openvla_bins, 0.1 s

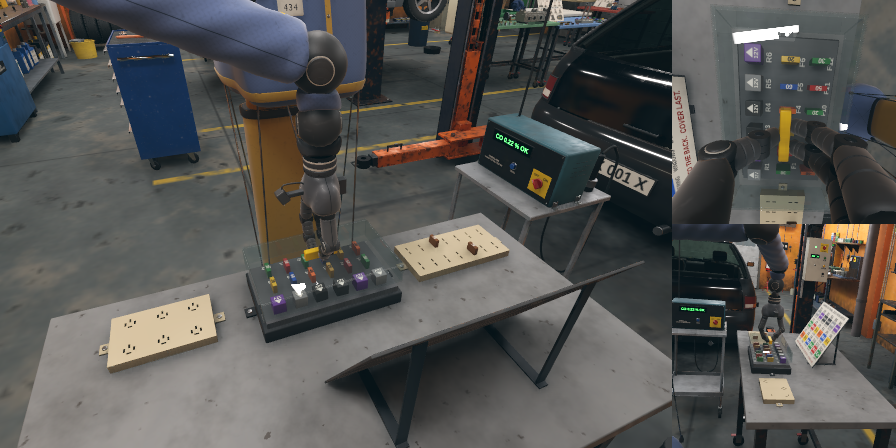R -30 48 792, -1 81 58, -36 -54 76, 8, tips 0 -15 175, 15 15 178, -15 15 177. Base. Camera 620, 0 -82 -57

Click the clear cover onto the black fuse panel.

128 128 128 128 128 128 0 128 128 128 128 128 128 128 128 128 128 128 128
